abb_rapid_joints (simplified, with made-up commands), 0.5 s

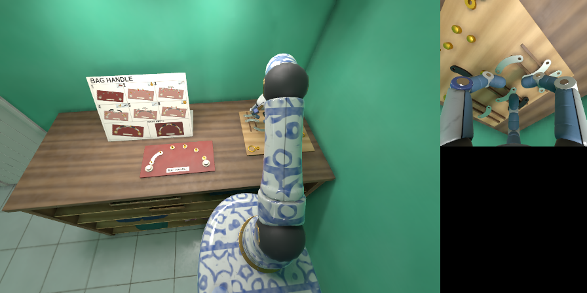R joints 5 46 -14 79 12 57 -34, 596 -129 68, -1 0 -100, 97 22 -1, 30, tips 0 -23 132, 19 11 133, -20 12 133. Torso joints 518. Base. Head -6 56. Camera 11 144 711, 56 -6 -82, -10 -99 0
MoveAbsJ [4.9,45.9,-13.9,78.9,12.0,57.0,-34.2], v10, fine, tool0;
g_MoveTo 29.6;
Set_thumb [0.0,-23.2,132.4];
Set_index [19.4,11.4,132.7];
Set_middle [-19.5,11.6,132.8];
Set_torso [518.3];
Set_base [0.0,0.0,0.0];
Set_head [-5.8,55.6];

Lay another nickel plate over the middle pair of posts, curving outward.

MoveAbsJ [17.8,59.9,-14.8,51.9,13.6,69.6,-35.1], v300, fine, tool0;
g_MoveTo 29.8;
Set_thumb [0.0,-22.8,132.5];
Set_index [19.0,11.0,132.3];
Set_middle [-19.3,11.1,132.4];
